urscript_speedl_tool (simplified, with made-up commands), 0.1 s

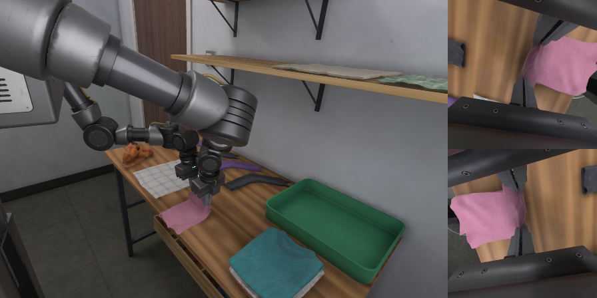R -34 527 700, -4 97 23, 75 -12 65, 3. L -84 527 773, 17 99 -1, -74 12 -66, 2. Base. Camera 585, 2 41 91, 100 -5 0

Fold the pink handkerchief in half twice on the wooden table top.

right: speedl(in_tool([-0.009, 0.057, 0.036, 0.08, 0.07, -0.02]), a=5)
right: rq_move(253)
left: speedl(in_tool([-0.004, -0.059, 0.036, -0.03, -0.03, 0.02]), a=5)
left: rq_move(249)
set_base([0.000, 0.000, 0.00])
